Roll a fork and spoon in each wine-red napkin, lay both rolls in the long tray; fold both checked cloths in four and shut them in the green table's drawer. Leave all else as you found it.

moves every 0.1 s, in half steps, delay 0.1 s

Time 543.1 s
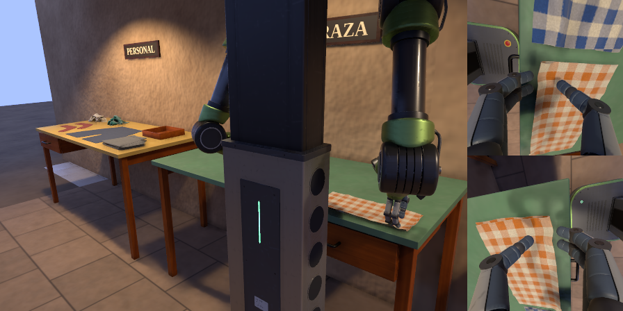C515 R636627508512598513427517434036t500473645i512526647m488526646e590553410 L584627559512599512566483573036t500527646i512474646m488474646e484555519

R472448485497516506500 L472448485493472501500
R468446484496520507500 L465446483491468503500
R467448482494520508500 L464446482490464504500
R468452484495520510500 L465450483490466504500
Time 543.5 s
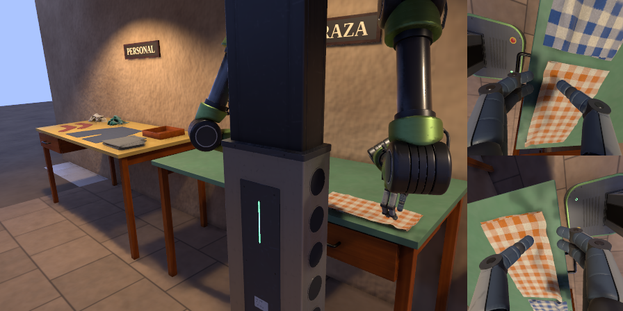C515 R632619505510599510422514440036t500473645i512526647m488526646e593551407 L580619557510599510556486582036t500527646i512474646m488474646e481553521

R475460485496516507500 L473460487493472504500
R482470490497512506500 L480472491494480503500
R489484494 L489484494
hold
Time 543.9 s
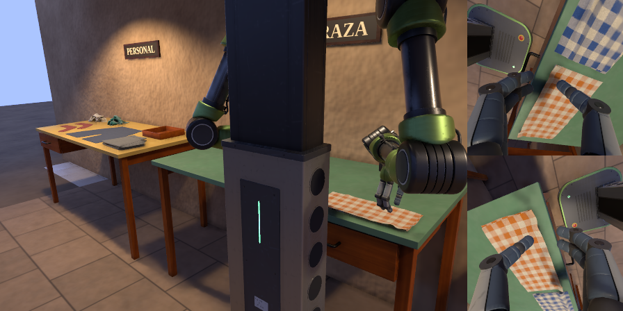C515 R628612503507600507416509447036t500473645i512526647m488526646e598550405 L575612555507600507542491590036t500527646i512474646m488474646e479552522

hold
hold
hold
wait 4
R508500503501504501500 L503498503
